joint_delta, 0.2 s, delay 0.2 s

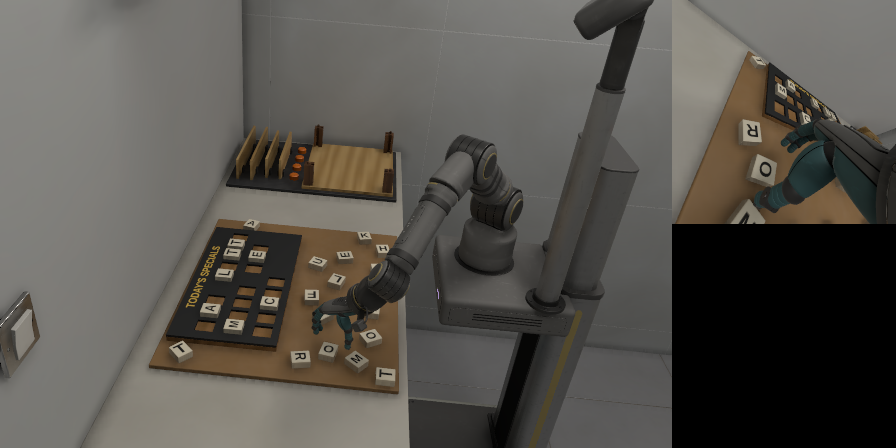R joints -54 40 1 88 -46 59 114, 418 336 74, 1 0 -100, 86 -52 0, 65, tips 12 1 104, 18 78 105, 3 78 105. Torso joints 574. Base. Camera 394 1312 939, 3 -86 -52, -100 -7 6

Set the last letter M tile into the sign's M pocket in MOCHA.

R437522507509536559621501t500500500i500500500m500500500 B500500500
